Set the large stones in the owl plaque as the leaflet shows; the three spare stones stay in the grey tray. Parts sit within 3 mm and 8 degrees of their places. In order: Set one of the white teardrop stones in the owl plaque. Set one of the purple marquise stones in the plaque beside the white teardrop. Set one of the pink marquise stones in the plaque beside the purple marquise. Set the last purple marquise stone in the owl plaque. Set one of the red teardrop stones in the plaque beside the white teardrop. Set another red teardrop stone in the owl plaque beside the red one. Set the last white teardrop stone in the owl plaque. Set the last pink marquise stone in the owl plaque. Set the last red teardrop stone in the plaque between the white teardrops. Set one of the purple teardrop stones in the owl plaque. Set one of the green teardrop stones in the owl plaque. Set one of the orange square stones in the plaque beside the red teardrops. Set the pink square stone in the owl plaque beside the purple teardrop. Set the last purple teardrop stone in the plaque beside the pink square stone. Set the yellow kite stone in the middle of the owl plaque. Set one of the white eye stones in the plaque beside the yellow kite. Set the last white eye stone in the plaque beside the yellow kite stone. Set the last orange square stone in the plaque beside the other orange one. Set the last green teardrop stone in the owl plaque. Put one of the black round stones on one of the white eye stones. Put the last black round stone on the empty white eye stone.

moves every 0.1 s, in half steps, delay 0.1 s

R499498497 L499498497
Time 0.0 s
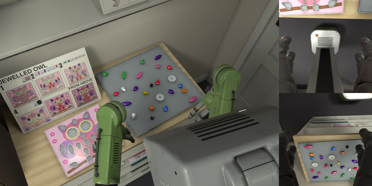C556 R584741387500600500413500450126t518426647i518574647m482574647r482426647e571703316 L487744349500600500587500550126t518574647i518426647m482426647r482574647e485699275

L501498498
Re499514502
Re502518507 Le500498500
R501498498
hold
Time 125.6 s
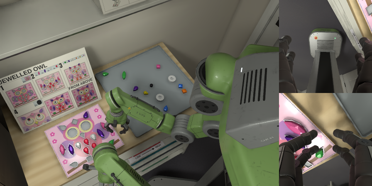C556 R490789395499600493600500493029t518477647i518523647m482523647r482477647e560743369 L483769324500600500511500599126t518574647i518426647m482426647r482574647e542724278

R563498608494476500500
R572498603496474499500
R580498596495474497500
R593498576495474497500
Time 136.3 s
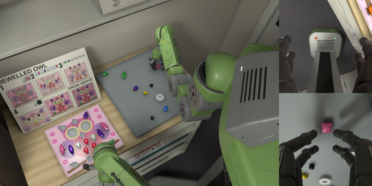C556 R542793490500600499600500504029t518477647i518523647m482523646r482477646e556730415 L483769324500600500511500599126t518574647i518426647m482426647r482574647e542724278

R503504501
hold
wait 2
R501498497
hold
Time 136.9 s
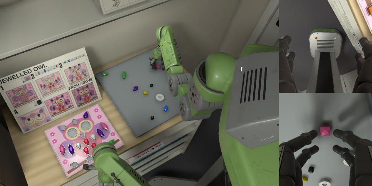C556 R543794490500600500600500504029t518477647i518523647m482523646r482477646e557730414 L483769324500600500511500599126t518574647i518426647m482426647r482574647e542724278

hold
R503496495
hold
hold
hold
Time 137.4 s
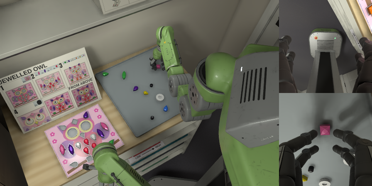C556 R543793490500600500600500504029t518477647i518523647m482523646r482477646e557731414 L483769324500600500511500599126t518574647i518426647m482426647r482574647e542724278

R500510500
R500520500
R501522497
R501516497
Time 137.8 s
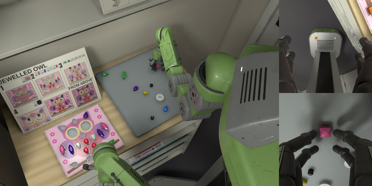C556 R543797490500600500600500504029t518477647i518523647m482523646r482477646e557731414 L483769324500600500511500599126t518574647i518426647m482426647r482574647e542724278

R501506497
hold
hold
Rt500505500i500495500m500495500r500504500
hold
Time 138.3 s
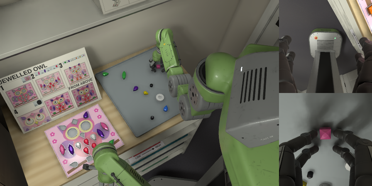C556 R543798490500600500600500504029t518478647i518523647m482523646r482477646e557732414 L483769324500600500511500599126t518574647i518426647m482426647r482574647e542724278

Rt500505500i500495500r500504500
Rt500505500i500495500m500495500r500505500
Ri500496500m500496500
Rt500501500i500498500m500499500r500501500
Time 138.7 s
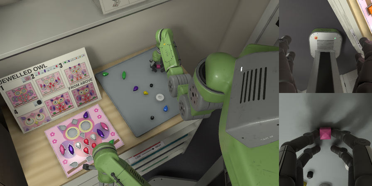C556 R543798490500600500600500504018t518483647i518518647m482517646r482482646e557732414 L483769324500600500511500599126t518574647i518426647m482426647r482574647e542724278

Rt500503499i500495498m500498499r500502499
hold
R501492497t500505498i500493498m500496499r500504499
R501480497i500494498
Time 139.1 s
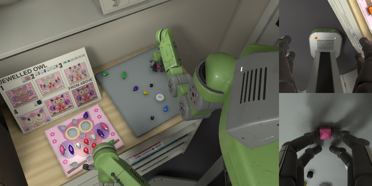C556 R543798490500600500600500504017t518483647i518517647m482515646r482485646e557732414 L483769324500600500511500599126t518574647i518426647m482426647r482574647e542724278

R498468494
R489464487
R473468473500502500500
R453476456
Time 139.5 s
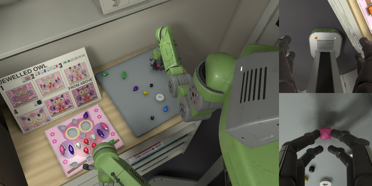C556 R541792489500600500600500504017t518484647i518517647m482512645r482487645e556731412 L483769324500600500511500599126t518574647i518426647m482426647r482574647e542724278

R433484441500504500500
R417494428500506500500
R408498420497506499500
R405498417498506501500
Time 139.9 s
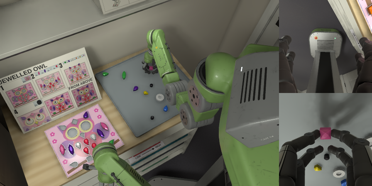C556 R526790476500600501600500500017t518484647i518517647m482512645r482488645e551734402 L483769324500600500511500599126t518574647i518426647m482426647r482574647e542724278

R407498416498506501500
R406500414498506501500
R407500416498506501500
R405500417499506503500
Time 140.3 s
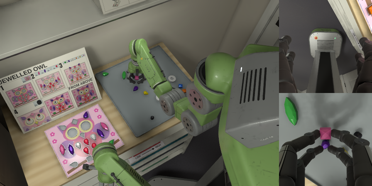C556 R505790458501600500600499496017t518484647i518517647m482512645r482488645e546737393 L483769324500600500511500599126t518574647i518426647m482426647r482574647e542724278

R404498415499506503500
R404498415499506503500
R405498417501506502500
R405498417500506500500
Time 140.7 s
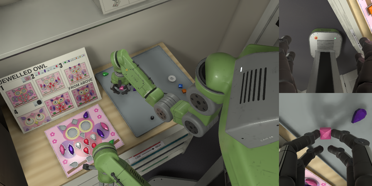C556 R485790441500600500600500492017t518484647i518517647m482512645r482488645e540738388 L483769324500600500511500599126t518574647i518426647m482426647r482574647e542724278

R405498417498506501500
R405498417499506503500
R405498417499506503500
R405496417499506503500
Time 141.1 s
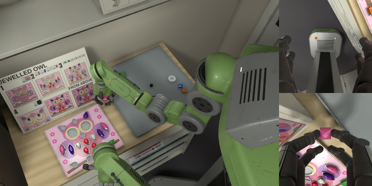C556 R464790423501600500599499487017t518484647i518517647m482512645r482488645e529736385 L483769324500600500511500599126t518574647i518426647m482426647r482574647e542724278

R407496416501506502500
R407498418501506502500
R413498424499506503500
R425496433499504503500
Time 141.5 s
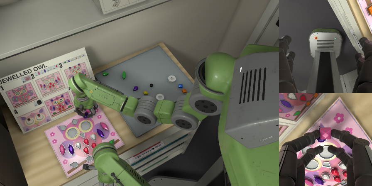C556 R444790406501600500598499483017t518484647i518517647m482512645r482488645e515731382 L483769324500600500511500599126t518574647i518426647m482426647r482574647e542724278

R443498451501504502500
R463504468
R483506485
R496506493499500503500
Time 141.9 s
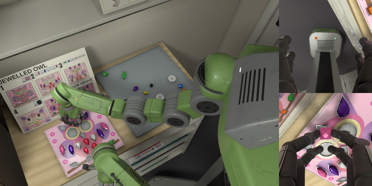C556 R433791397501600501598499480017t518484647i518517647m482512645r482488645e508727379 L483769324500600500511500599126t518574647i518426647m482426647r482574647e542724278

R502506499
R503504501
hold
hold
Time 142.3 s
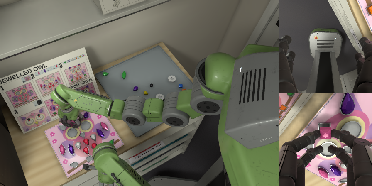C556 R433792396500600500598500480017t518484647i518517647m482512645r482488645e508727379 L483769324500600500511500599126t518574647i518426647m482426647r482574647e542724278

hold
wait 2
R503498501
hold
hold
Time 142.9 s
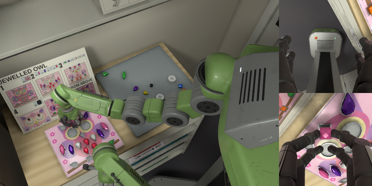C556 R433792397500600500598500480017t518484647i518517647m482512645r482488645e508727380 L483769324500600500511500599126t518574647i518426647m482426647r482574647e542724278

hold
R502508499
R500518500500502500500
R500518500
R500512500
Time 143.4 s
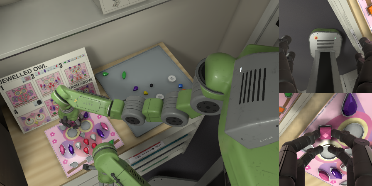C556 R432795397500600500598500479017t518484647i518517647m482512645r482488645e507727380 L483769324500600500511500599126t518574647i518426647m482426647r482574647e542724278

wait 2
Rt500503499i500496499
Rt500501500i500499500
Rt500499500i500501500m500501500r500499500
Rt500499500i500501500m500502500r500498500
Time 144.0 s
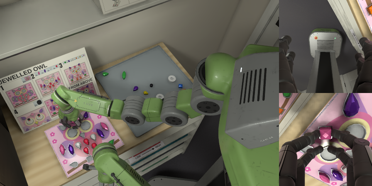C556 R432796397500600500598500479018t518484647i518518647m482511645r482488645e507727380 L483769324500600500511500599126t518574647i518426647m482426647r482574647e542724278

Rt500498500i500502500m500503500r500497500
Rt500497500i500502500m500504501r500497500
Rt500494500i500506500m500509502r500494501
Rm500513503r500493501
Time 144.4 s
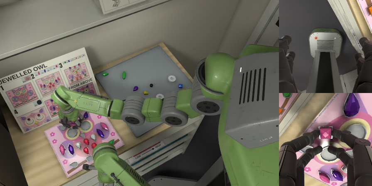C556 R432796397500600500598500479023t518481647i518520647m482512644r482485645e507728380 L483769324500600500511500599126t518574647i518426647m482426647r482574647e542724278

Ri500503500m500515503r500494501
Rm500514503r500496501
R504500499m500513502r500497500
R504490499m500511502r500498500
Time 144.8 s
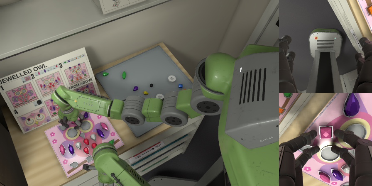C556 R432795397500600500598500479031t518476647i518524647m482521645r482478646e507727380 L483769324500600500511500599126t518574647i518426647m482426647r482574647e542724278

R506478500m500510502
R512468505m500501501
R523468514498502501500m500495500
R545480530496504501500m500493499
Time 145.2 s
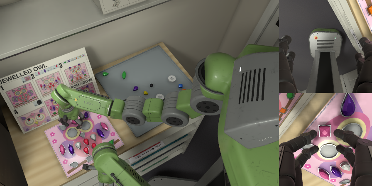C556 R434791398500600500598500479031t518476647i518524647m482530648r482477646e510728380 L483769324500600500511500599126t518574647i518426647m482426647r482574647e542724278

R564492545496504501500m500494499
R586498559494506500500
R600498571492508500500
R607498575492508500500
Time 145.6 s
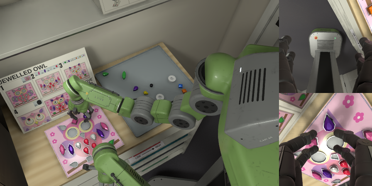C556 R448789408499600496597500475031t518476647i518524647m482524647r482477646e523735384 L483769324500600500511500599126t518574647i518426647m482426647r482574647e542724278

R609498575492508500500
R607498575494508500500
R607498575494508500500
R607498575492508500500
